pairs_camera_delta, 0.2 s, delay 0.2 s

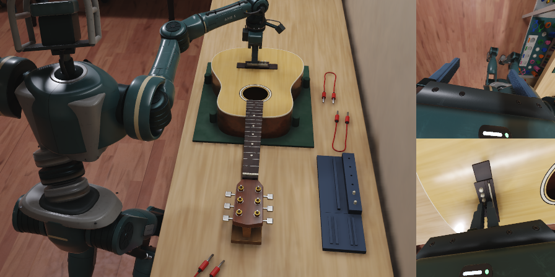R 164 -281 1870, 2 77 64, -11 64 -76, 8. L -571 -407 1701, 2 76 65, 96 16 -23, 110. Base. Camera 1119, -2 -76 -65

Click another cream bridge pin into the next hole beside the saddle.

R: position x=+0 y=-5 z=-4 grip=+14 | L: position x=-1 y=+0 z=+0 | base forward=+0 left=+0 turn_left=+0.0
